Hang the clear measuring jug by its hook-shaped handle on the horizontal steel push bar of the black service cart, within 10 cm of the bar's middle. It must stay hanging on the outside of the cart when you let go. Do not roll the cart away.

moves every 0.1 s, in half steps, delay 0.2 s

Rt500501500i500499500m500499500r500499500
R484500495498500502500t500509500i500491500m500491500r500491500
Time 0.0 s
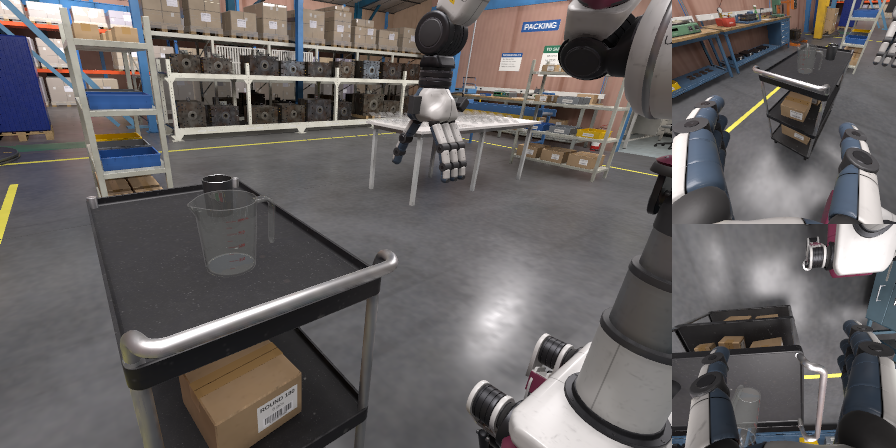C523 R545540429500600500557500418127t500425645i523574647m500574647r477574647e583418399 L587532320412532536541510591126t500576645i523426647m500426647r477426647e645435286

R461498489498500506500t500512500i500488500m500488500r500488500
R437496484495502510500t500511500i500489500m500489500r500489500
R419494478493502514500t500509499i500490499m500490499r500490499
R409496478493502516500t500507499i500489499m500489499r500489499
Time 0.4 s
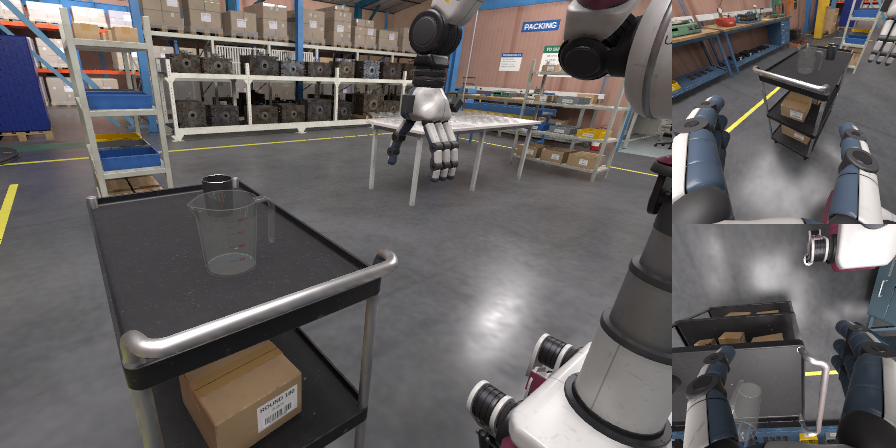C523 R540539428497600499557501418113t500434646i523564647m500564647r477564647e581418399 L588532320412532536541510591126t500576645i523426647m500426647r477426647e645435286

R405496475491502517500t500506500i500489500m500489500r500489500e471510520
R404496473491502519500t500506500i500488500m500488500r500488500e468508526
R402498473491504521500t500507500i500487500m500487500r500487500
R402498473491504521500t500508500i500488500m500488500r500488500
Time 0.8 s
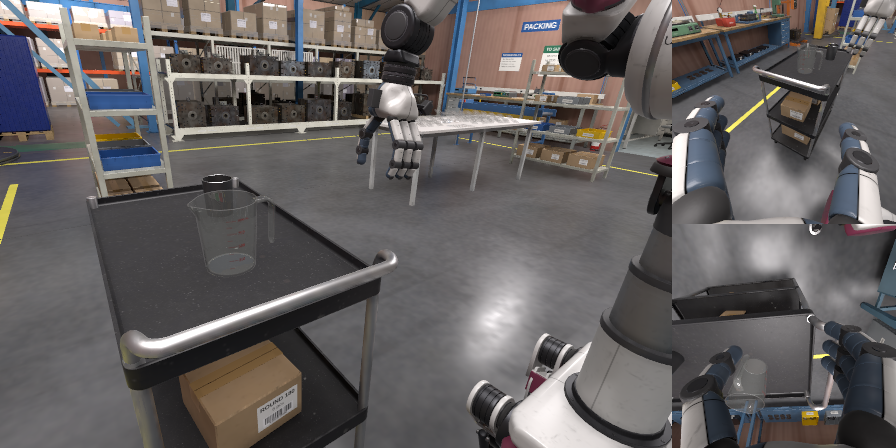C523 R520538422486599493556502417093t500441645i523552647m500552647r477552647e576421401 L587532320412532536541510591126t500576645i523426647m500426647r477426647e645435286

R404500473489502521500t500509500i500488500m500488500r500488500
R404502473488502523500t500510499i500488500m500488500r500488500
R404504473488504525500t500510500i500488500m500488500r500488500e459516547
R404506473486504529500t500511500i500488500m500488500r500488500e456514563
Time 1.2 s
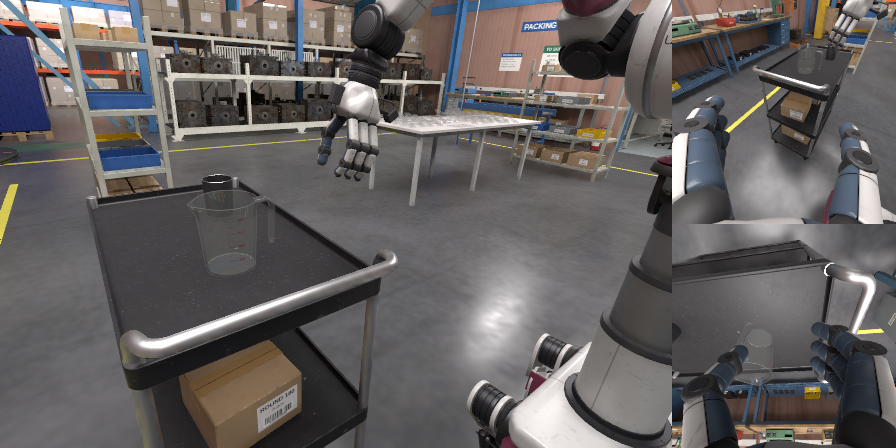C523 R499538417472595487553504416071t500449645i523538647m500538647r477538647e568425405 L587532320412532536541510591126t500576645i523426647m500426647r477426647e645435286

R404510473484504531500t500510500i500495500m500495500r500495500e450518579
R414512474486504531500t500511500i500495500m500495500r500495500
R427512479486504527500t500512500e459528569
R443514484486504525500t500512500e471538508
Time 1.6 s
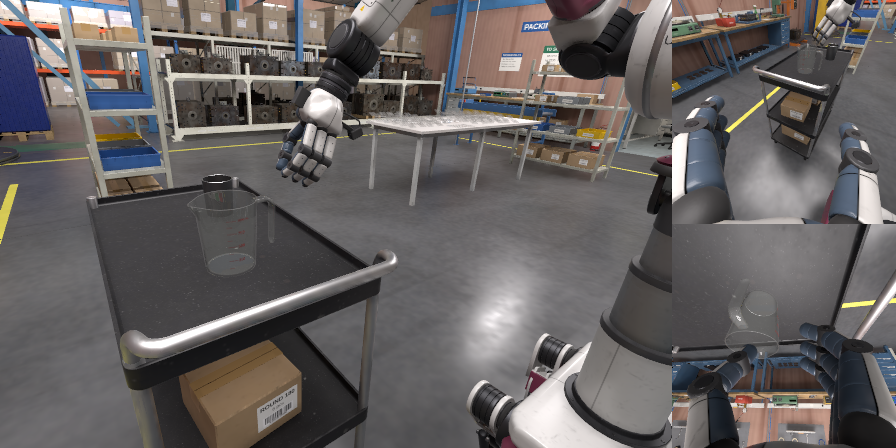C523 R478540411453586479550506414049t500460645i523526647m500526647r477526647e559430416 L588532320412532536541510591126t500576645i523426647m500426647r477426647e645435286

R451516485488502525500t500503500i500498500m500498500r500498500
R457514485490502523500t500511496i500493498m500493498r500493498
R469516488491502521500t500504500i500499500m500499500r500499500
R480512493493502518500t500511498i500496499m500496499r500496499
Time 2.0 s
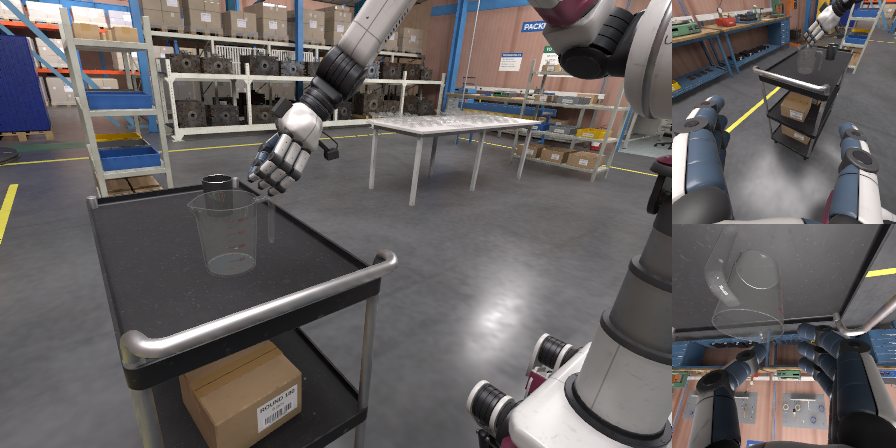C523 R466543407439574473547506412037t500470645i523524647m500524647r477524647e552437420 L587532320412532536541510591126t500576645i523426647m500426647r477426647e645435286

R492506497t500500501i500503501m500503501r500503501
hold
Rt500497501
R500502502
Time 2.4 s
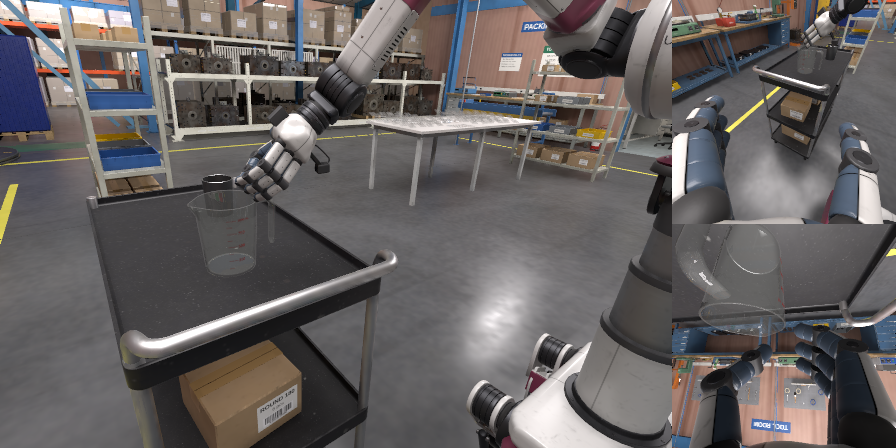C523 R462545406432567471545507411027t500477644i523521646m500521646r477521646e551444412 L587532320412532536541510591126t500576645i523426647m500426647r477426647e645435286

R496508500i500501500m500501500r500501500
R488526493
R481542489t500501500i500499500m500499500r500499500
R479552491t500506498i500497499m500497499r500497499
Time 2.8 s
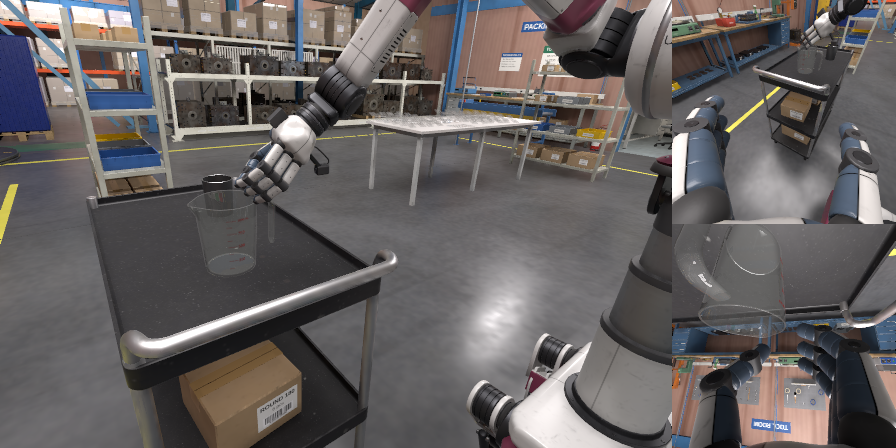C523 R461546405432567471545507411032t500475645i523523647m500523647r477523647e551445412 L588532320412532536541510591126t500576645i523426647m500426647r477426647e645435286

R480550493t500502500i500499500m500499500r500499500
R486546493t500509498i500495499m500495499r500495499
R490540493t500500501i500499501m500499501r500499501
R492534495t500503501i500496501m500496501r500496501
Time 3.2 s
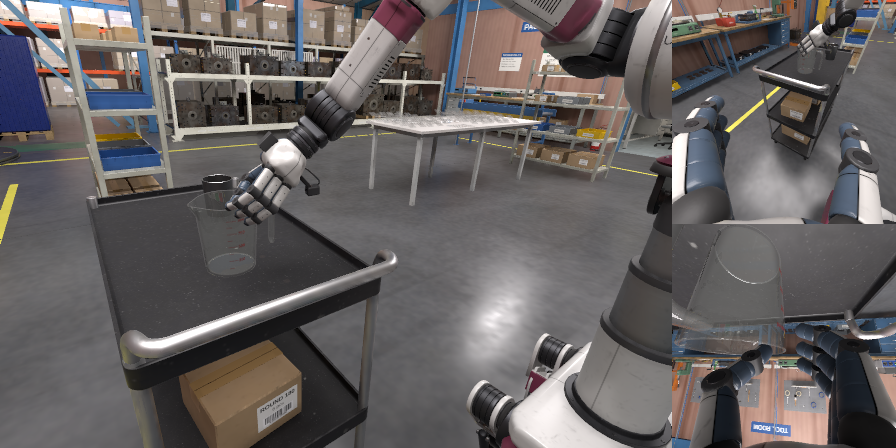C523 R457557404432567471545507411027t500477644i523522646m500522646r477522646e547455411 L587532320412532536541510591126t500576645i523426647m500426647r477426647e645435286

R494524498t500502501i500496500m500496500r500496500
Rt500504501i500495500m500495500r500495500
R500502500t500505500i500494500m500494500r500494500
Rt500505500i500495500m500495500r500495500
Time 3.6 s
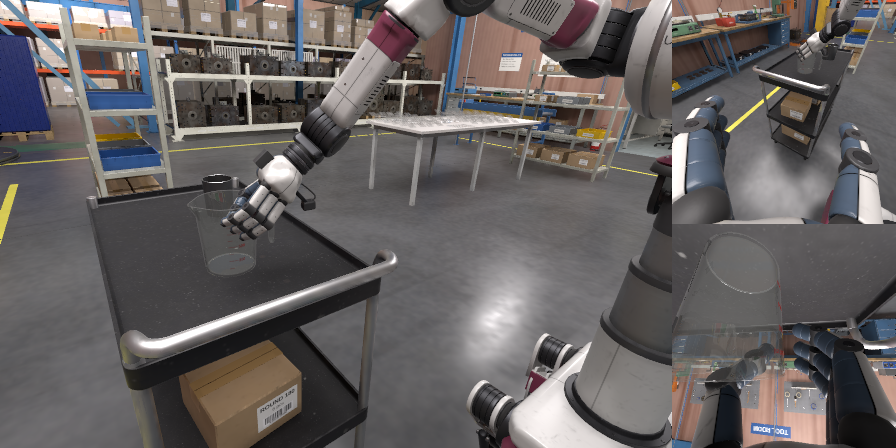C523 R456563403432567471545507411020t500481645i523518647m500518647r477518647e545462410 L587532320412532536541510591126t500576645i523426647m500426647r477426647e645435286

Rt500505500i500495500m500495500r500495500
Rt500505500i500494500m500494500r500494500
Rt500505500i500495500m500495500r500495500
Rt500505500i500494500m500494500r500494500
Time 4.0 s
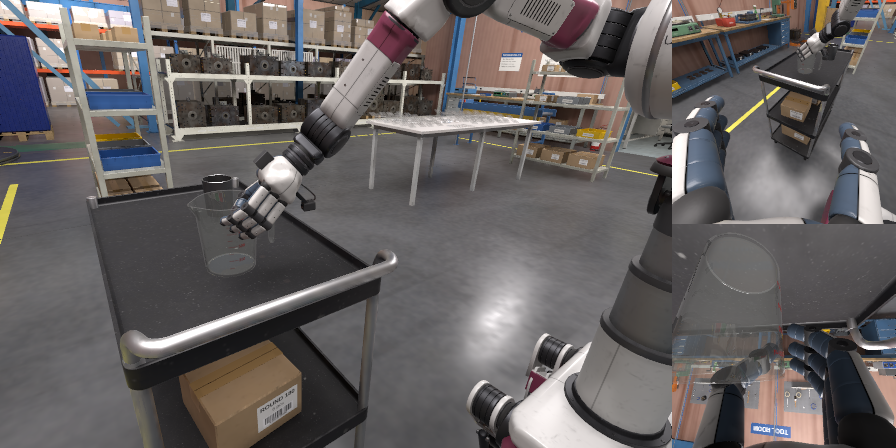C523 R456563403432567471545507411009t500486645i523512647m500512647r477512647e545463410 L587532320412532536541510591126t500576645i523426647m500426647r477426647e645435286

Rt500501499i500497499m500497499r500497499
Rt500511494i500494497m500494497r500494497
R500492498t500522487i500489494m500489494r500489494
R500474498t500530480i500485492m500484492r500485492
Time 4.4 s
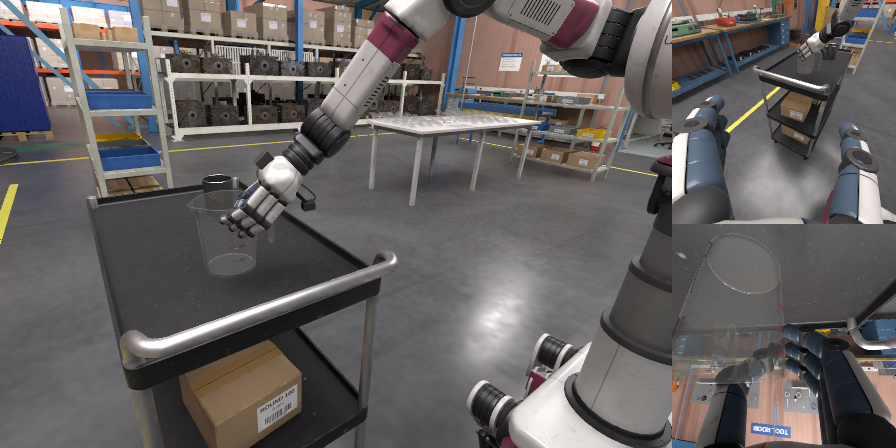C523 R456563403432567471545507411001t500489645i523507647m500507647r477507647e545463410 L587532320412532536541510591126t500576645i523426647m500426647r477426647e645435286

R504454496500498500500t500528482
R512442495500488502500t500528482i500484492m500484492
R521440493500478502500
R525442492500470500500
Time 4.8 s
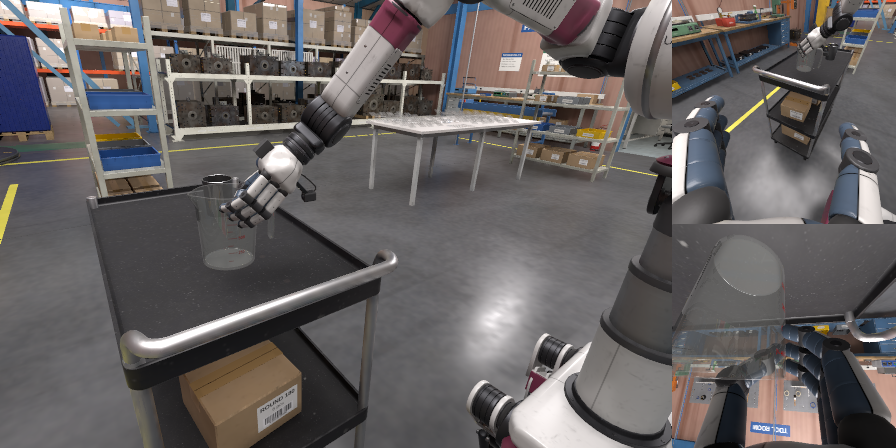C523 R456557402432567469547507412000t500492643i523506646m500506646r477504645e546458410 L587532320412532536541510591126t500576645i523426647m500426647r477426647e645435286

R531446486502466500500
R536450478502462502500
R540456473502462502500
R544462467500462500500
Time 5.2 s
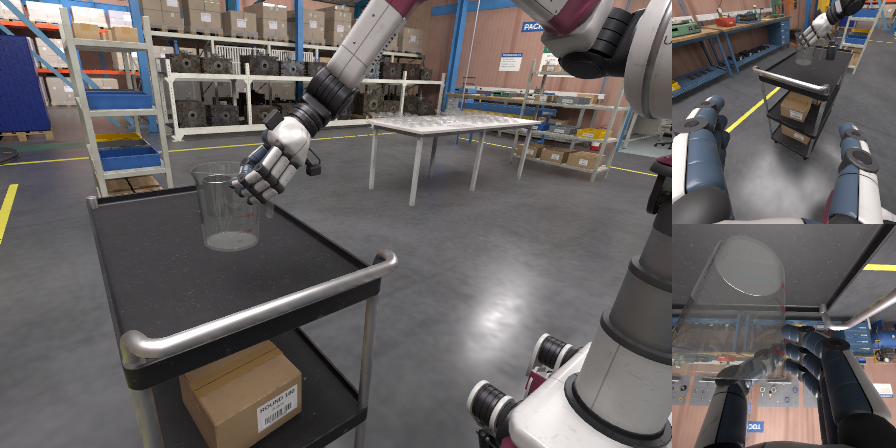C523 R462545399440566456565508424000t500492643i523506646m500506646r477504645e548447416 L587532320412532536541510591126t500576645i523426647m500426647r477426647e645435286

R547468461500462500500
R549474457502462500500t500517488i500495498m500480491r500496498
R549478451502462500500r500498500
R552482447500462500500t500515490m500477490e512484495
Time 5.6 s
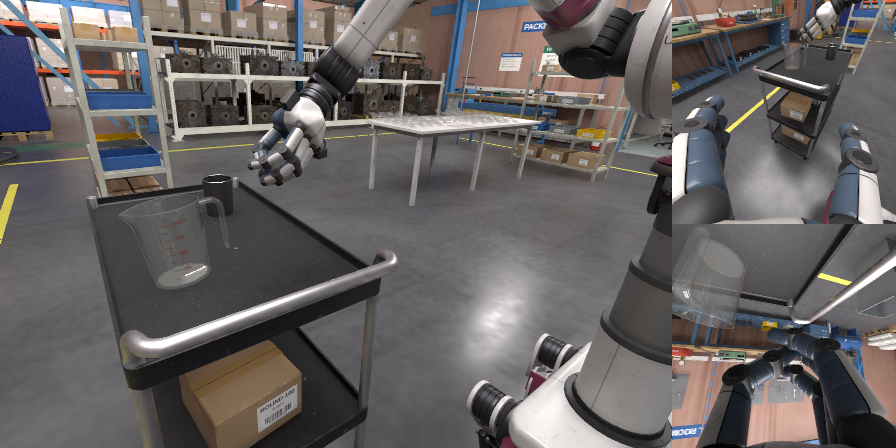C523 R472537392453566441583509445000t500504638i523491638m500511647r477492639e551439418 L587532320412532536541510591126t500576645i523426647m500426647r477426647e645435286

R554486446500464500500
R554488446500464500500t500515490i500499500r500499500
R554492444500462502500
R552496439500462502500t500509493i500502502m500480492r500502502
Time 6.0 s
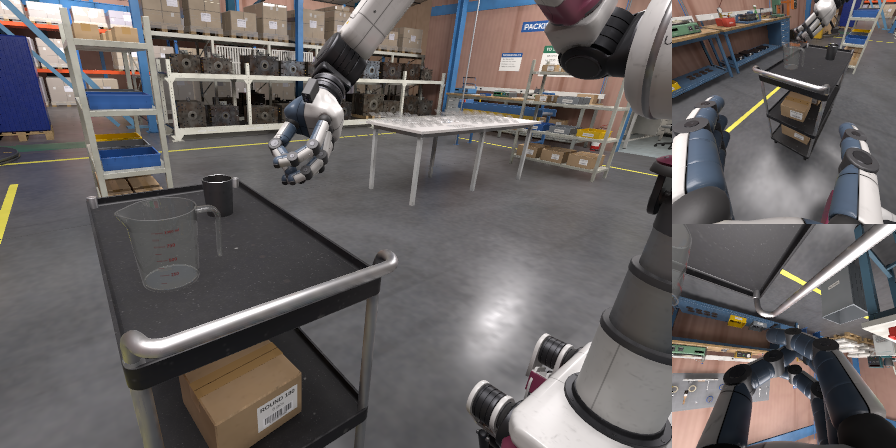C523 R484533380470566432594510469000t500504638i523491639m500512648r477491639e554436416 L587532320412532536541510591126t500576645i523426647m500426647r477426647e645435286

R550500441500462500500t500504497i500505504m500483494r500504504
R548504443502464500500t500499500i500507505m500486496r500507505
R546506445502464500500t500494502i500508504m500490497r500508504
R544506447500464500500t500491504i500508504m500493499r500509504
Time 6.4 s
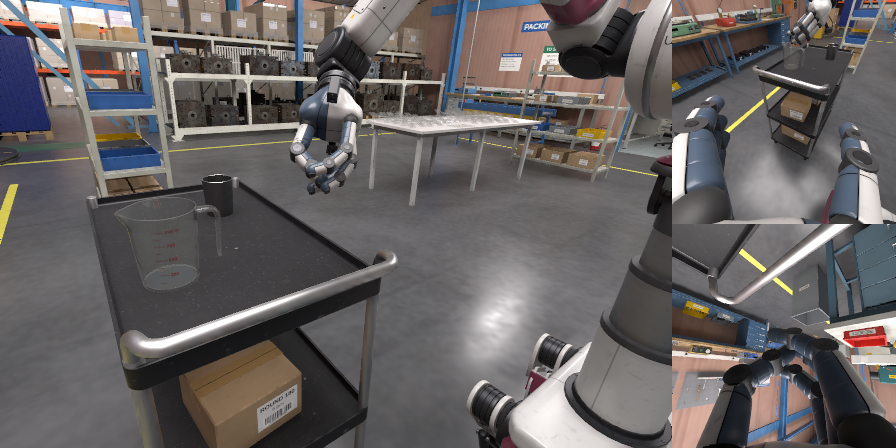C523 R495532368489567426599511496000t500503639i523493641m500512648r477493641e556436411 L587532320412532536541510591126t500576645i523426647m500426647r477426647e645435286

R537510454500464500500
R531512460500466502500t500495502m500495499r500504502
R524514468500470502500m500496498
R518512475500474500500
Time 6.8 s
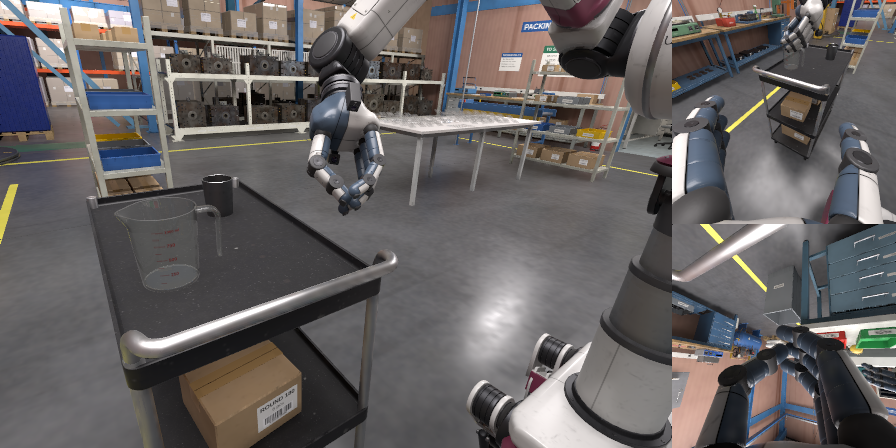C523 R504534357508567427597512522000t500495642i523501646m500508649r477502646e557439405 L587532320412532536541510591126t500576645i523426647m500426647r477426647e645435286

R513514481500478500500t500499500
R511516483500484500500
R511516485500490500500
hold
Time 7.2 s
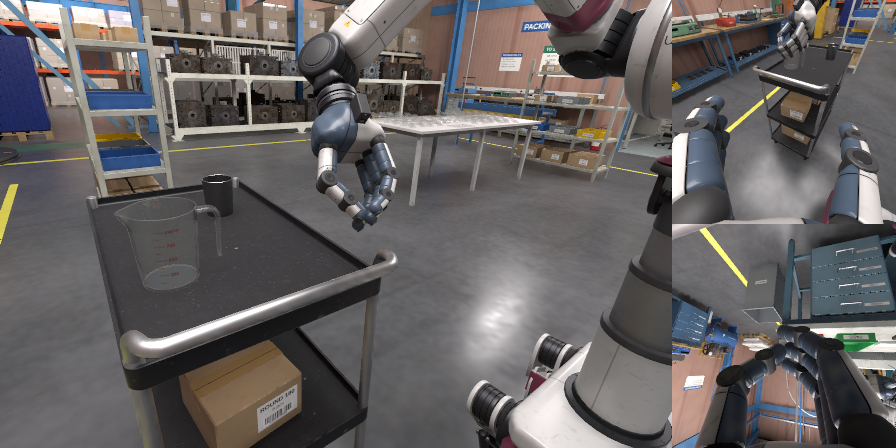C523 R508537352521568429591512539000t500493642i523502646m500508648r477503646e556445402 L587532320412532536541510591126t500576645i523426647m500426647r477426647e645435286

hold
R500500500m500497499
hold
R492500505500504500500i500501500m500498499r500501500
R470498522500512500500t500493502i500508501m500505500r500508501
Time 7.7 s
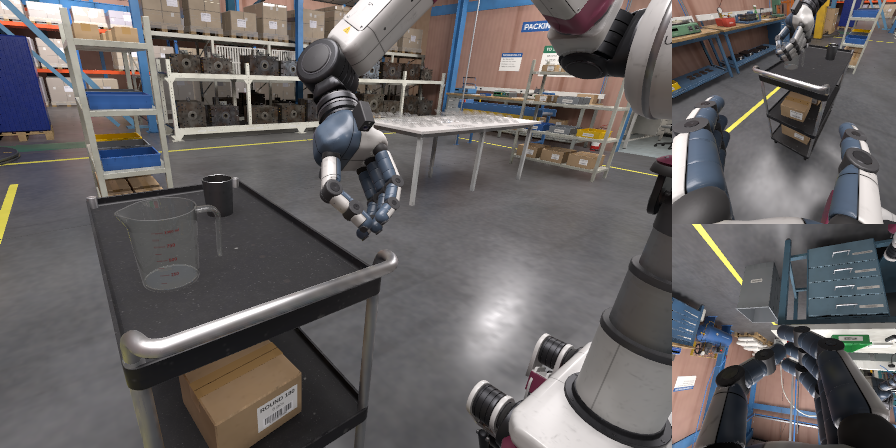C523 R510539350523568430590512542000t500493642i523502646m500507648r477503646e555447401 L587532320412532536541510591126t500576645i523426647m500426647r477426647e645435286

R447498538500522500500t500484502i500517501m500513500r500517501
R432498551498528500500t500480501i500518500m500513499r500518500
R422496557498534498500t500484501i500516500m500514499r500515500
R418496557500536498500t500491500e477506545
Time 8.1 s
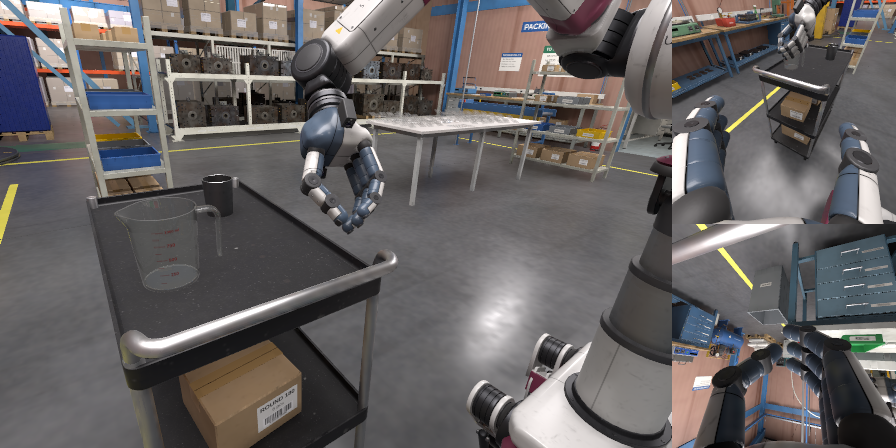C523 R502538356515568428594512532011t500486644i523511647m500514648r477512647e554447403 L588532320412532536541510591126t500576645i523426647m500426647r477426647e645435286

R420500557500538500500r500505500e481506539
R422500555498538500500t500499500m500502500
R426500551498538500500
R429500547500538500500t500500501
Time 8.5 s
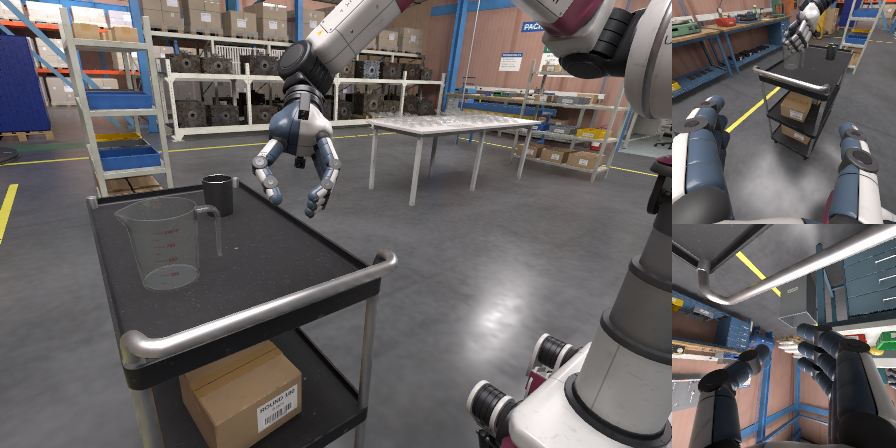C523 R484538368497567426599511506033t500474644i523523647m500524647r477523647e549449412 L587532320412532536541510591126t500576645i523426647m500426647r477426647e645435286

R431502541500538500500
R435502538500538500500
R439504536500538500500
R442506534500540500500
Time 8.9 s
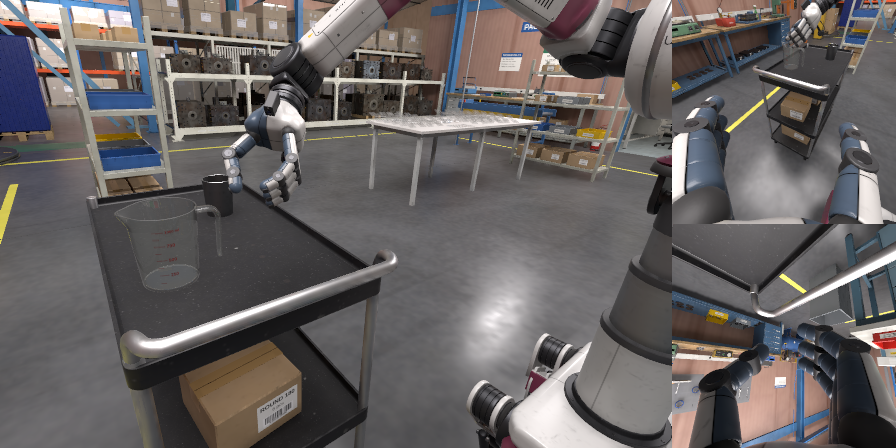C523 R468538378477566429597510478034t500474645i523524647m500525647r477524647e546452416 L588532320412532536541510591126t500576645i523426647m500426647r477426647e645435286

R446506530498540500500
R448506524498538500500
R450508521500538500500
R455510517500538500500
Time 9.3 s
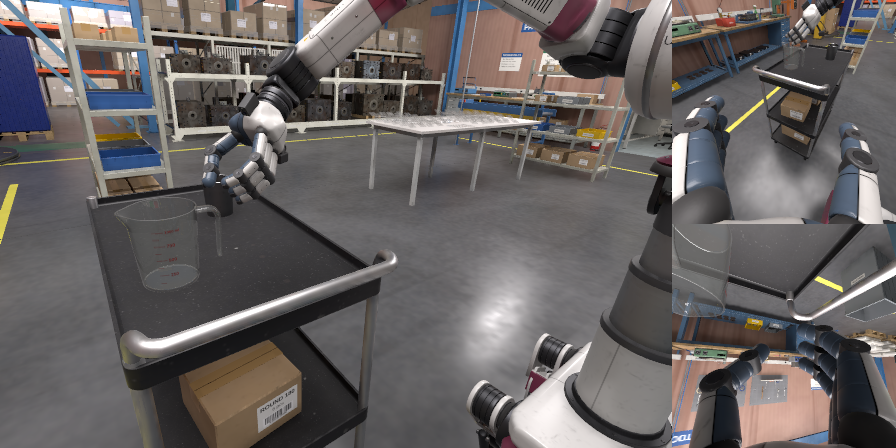C523 R456539385458566437587509452033t500474645i523524647m500525647r477524647e545454417 L587532320412532536541510591126t500576645i523426647m500426647r477426647e645435286

R459508513500538500500
R461510511500538498500
R465512508500538498500
R468510504500538500500
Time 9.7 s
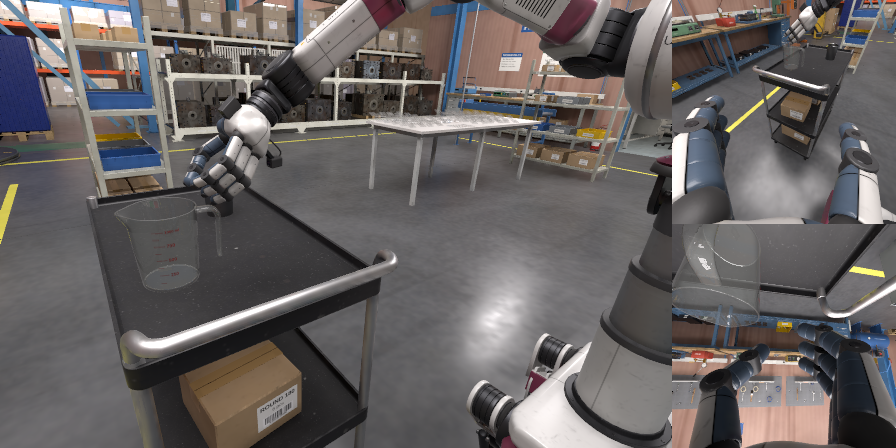C523 R446541389443566451571508430033t500474645i523524647m500525647r477524647e545457415 L587532320412532536541510591126t500576645i523426647m500426647r477426647e645435286

R474510500500534500500
R478510496500530500500
R482510497500526500500
R486510495500524500500
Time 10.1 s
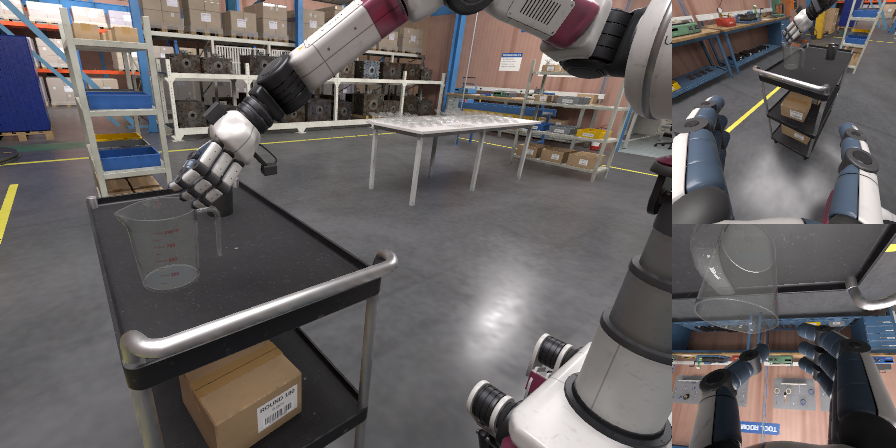C523 R439543391433567467550507414033t500474645i523524647m500525647r477524647e545462410 L587532320412532536541510591126t500576645i523426647m500426647r477426647e645435286

R490506495500518500500
hold
R498500500500502502500
hold
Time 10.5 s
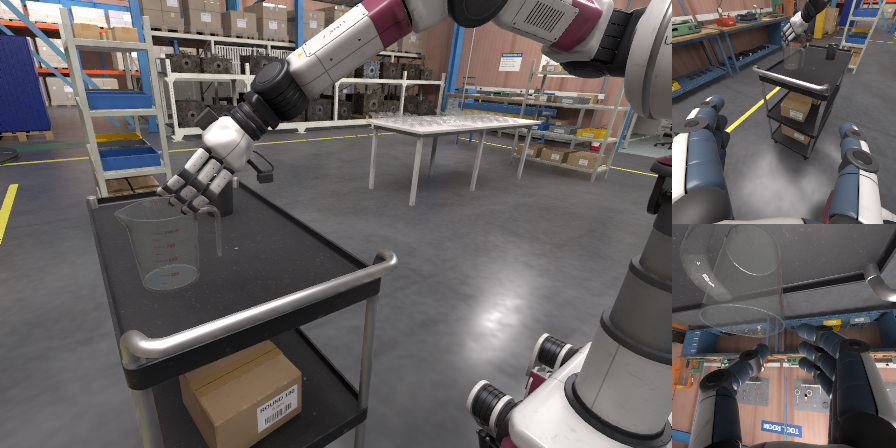C523 R436545390429567477537507407033t500474645i523524647m500525647r477524647e546466405 L587532320412532536541510591126t500576645i523426647m500426647r477426647e645435286

hold
hold
R490520497
R478540493t500501500m500499500
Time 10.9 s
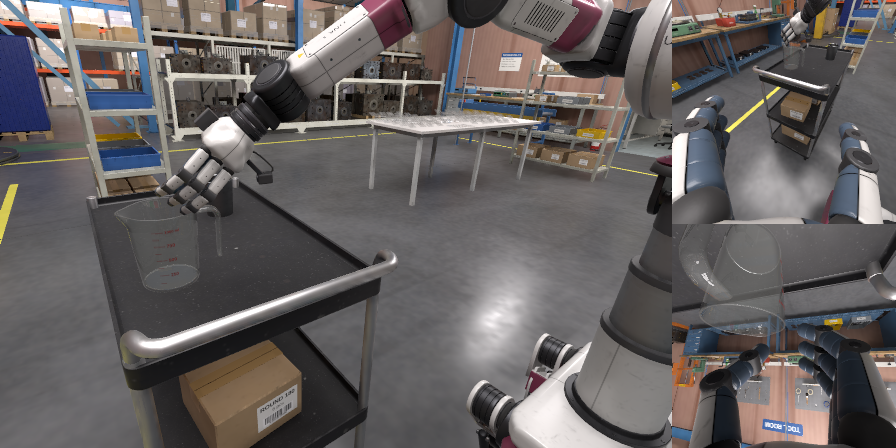C523 R436545390429566477536507407033t500474645i523524647m500525647r477524647e546466405 L587532320412532536541510591126t500576645i523426647m500426647r477426647e645435286

R474552492t500505498i500498499m500496499r500497499
R478552493t500504500i500497500m500496500r500497500
R484548495500500500500t500505499m500497499
R486542495t500510497i500495499m500495498r500495499
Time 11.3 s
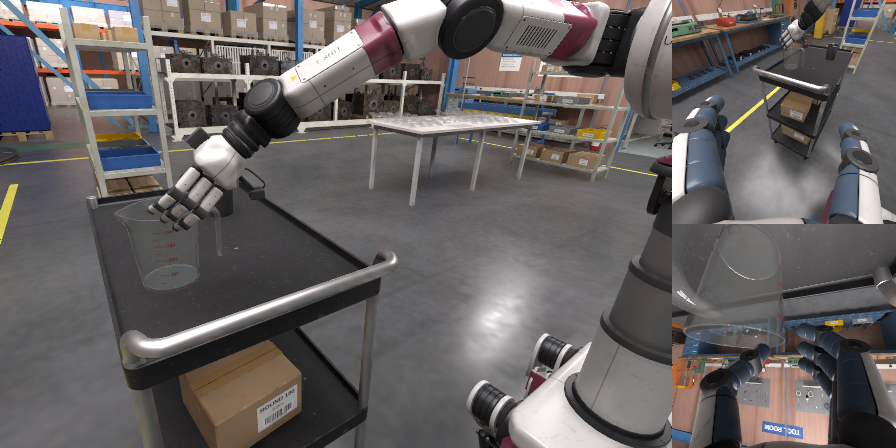C523 R432553389429567477536507407030t500476644i523523646m500523647r477523646e545476406 L587532320412532536541510591126t500576645i523426647m500426647r477426647e645435286

R488536495t500504500i500496500m500495500r500495500
R492528495t500503501i500496500
R496516498t500501502i500497501r500497501
R498506500t500502501i500496500m500496500r500496500
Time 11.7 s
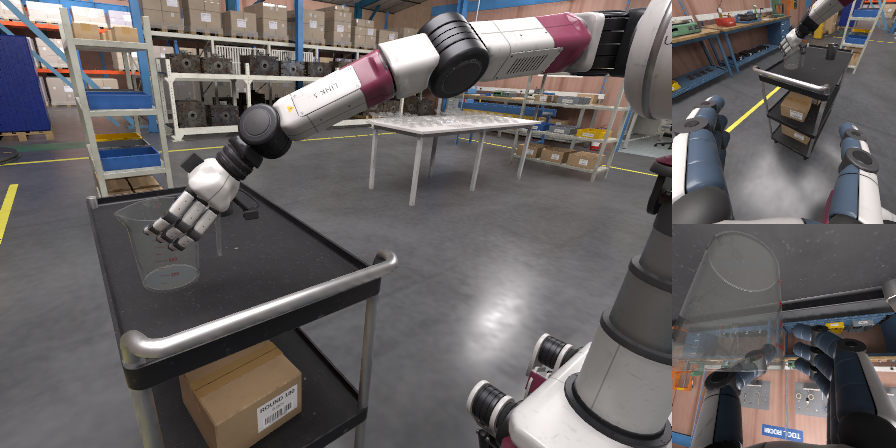C523 R430562388429567478536507407018t500482643i523519646m500518646r477518646e544491409 L587532320412532536541510591126t500576645i523426647m500426647r477426647e645435286

Rt500504500i500496500m500495500r500495500
Rt500505500i500495500m500495500r500495500
Ri500496500m500495500r500495500
Rt500504500i500495500m500495500r500495500
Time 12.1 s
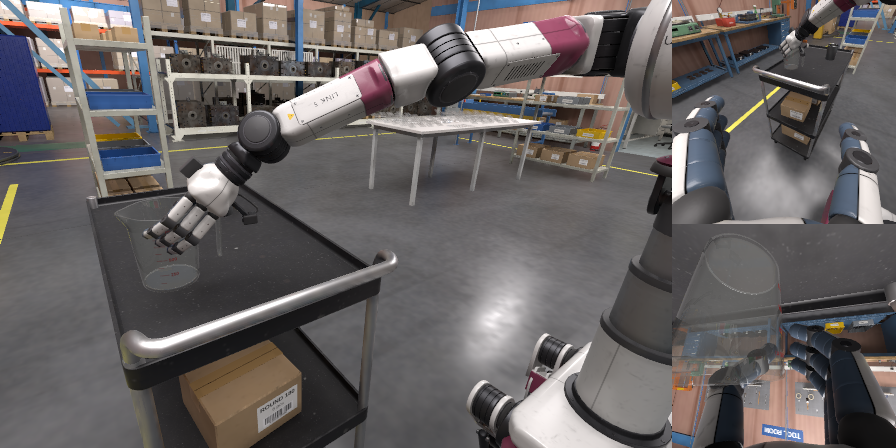C523 R429563388429567477536507407012t500484645i523515646m500514647r477514646e544495410 L587532320412532536541510591126t500576645i523426647m500426647r477426647e645435286

Rt500505500i500495500m500495500r500495500
Rt500500501i500495500m500495500r500495500
Rt500499500i500495500m500495500r500495500
Ri500495500
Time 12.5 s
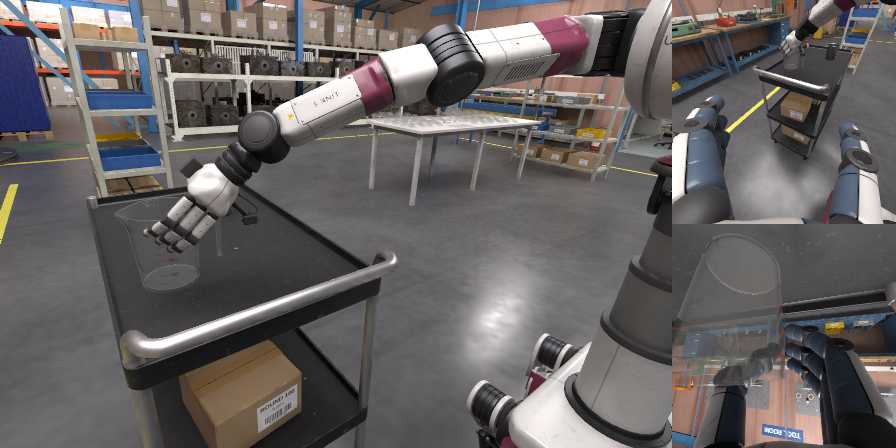C523 R429563388429567477536507407004t500488645i523510647m500509647r477509647e544495410 L587532320412532536541510591126t500576645i523426647m500426647r477426647e645435286

Rt500509496i500497498m500496498r500497498
Rt500518492i500494496m500493496r500494496
Rt500524488i500492495m500489494r500491495
Rt500521489i500491496r500490495
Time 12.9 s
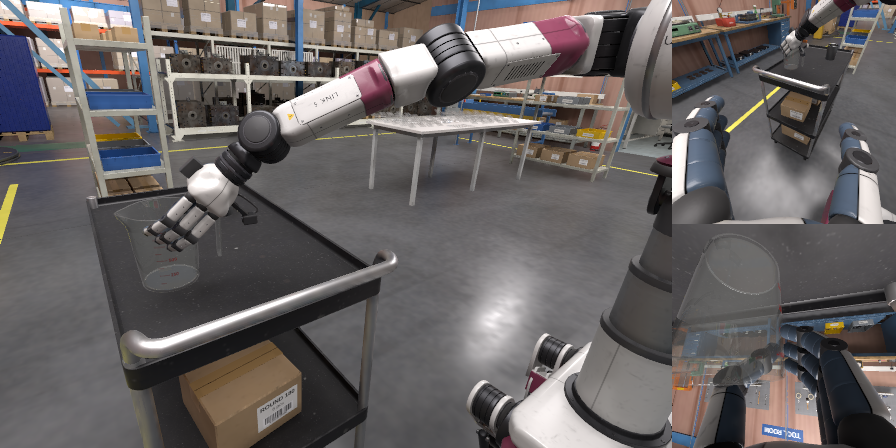C523 R429563388429567477536507407000t500489645i523505646m500506647r477505646e544495410 L587532320412532536541510591126t500576645i523426647m500426647r477426647e645435286

Rm500488494
Rm500487494r500489495
hold
R500492500
R502474498
R504456498500498500500
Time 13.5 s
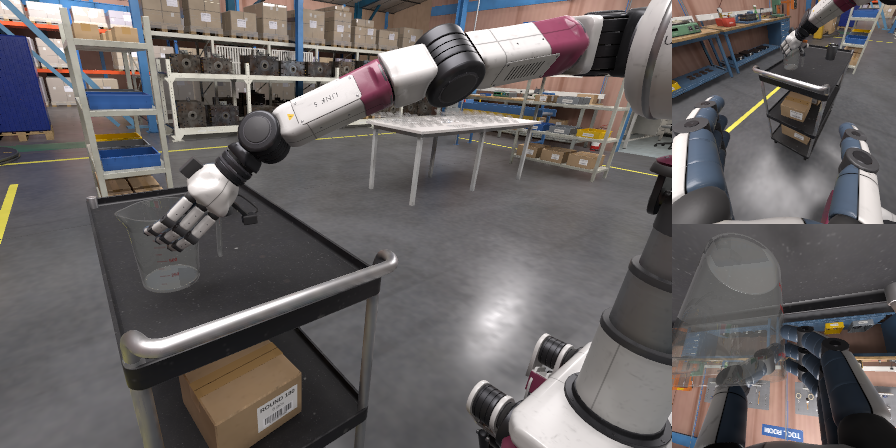C523 R429563388429567477536507407000t500491644i523505645m500506646r477505646e544495410 L587532320412532536541510591126t500576645i523426647m500426647r477426647e645435286

R512444499500490500500i500489495r500491496
R522442498500480500500
R532444494502472500500e499402516
R541448493502466500500
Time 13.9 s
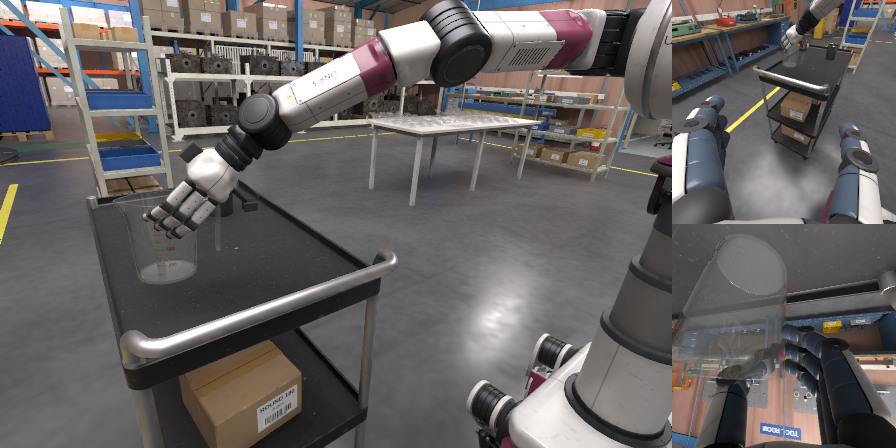C523 R430556387430567475539507408000t500491644i523506646m500506646r477504645e544484408 L587532320412532536541510591126t500576645i523426647m500426647r477426647e645435286

R549452487502462500500
R553456486502462500500
R557460482500462500500
R560466480500462500500
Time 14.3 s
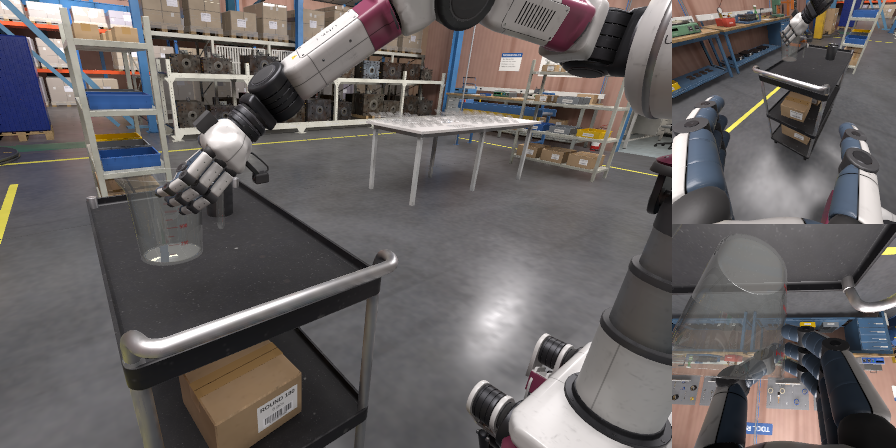C523 R439545385437566460559508420000t500491644i523506646m500506646r477504645e544465412 L587532320412532536541510591126t500576645i523426647m500426647r477426647e645435286

R564472476502462500500
R568476473502462500500
R570478471502462500500
R572482469500464500500
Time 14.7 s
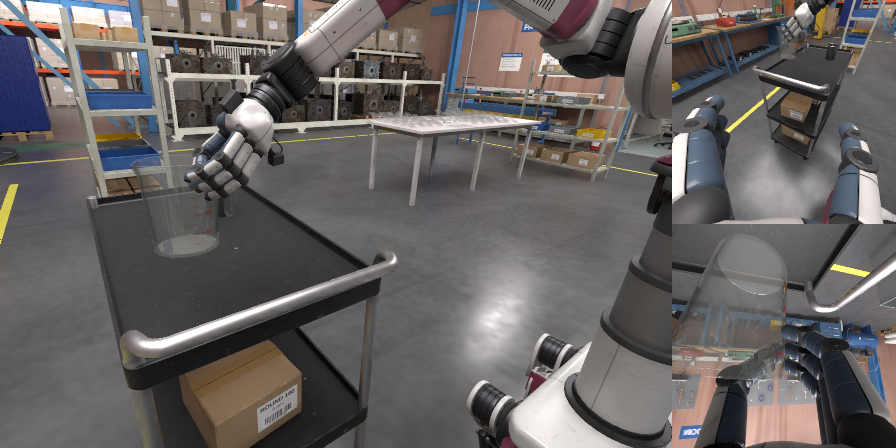C523 R452537380449566445579509439000t500491644i523506646m500506646r477504645e546453415 L587532320412532536541510591126t500576645i523426647m500426647r477426647e645435286

R574486467502464500500
R575490465502462500500
R577492463502462500500i500488494r500493497
R575496463500462500500e510482499
